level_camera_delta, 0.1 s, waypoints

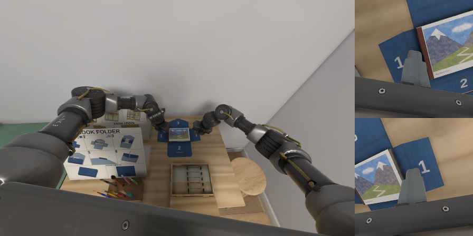R 127 680 452, -26 93 25, 95 30 -12, 0. L -86 680 461, 15 97 17, 89 -6 -46, 0. Base. Camera 1503, 0 76 65, 100 0 0

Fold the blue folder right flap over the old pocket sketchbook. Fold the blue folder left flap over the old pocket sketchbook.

R497510501500501500500 L481511486498472502501
